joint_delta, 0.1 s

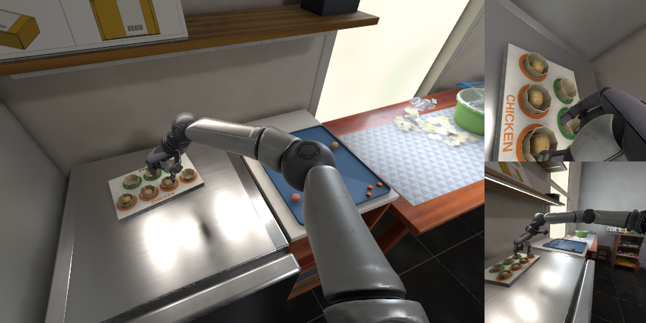R joints 95 23 77 64 -67 -47 -23, 623 8 62, 0 0 -100, 55 83 0, 25, tips 12 13 105, 12 65 106, 6 36 59, -9 35 52. Torso joints 736. Base. Camera 127 -33 562, 65 -27 -71, -38 -92 0

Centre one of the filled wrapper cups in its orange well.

R536457460526467535622526t501483500i500517500m500500502r500499502 B500500500
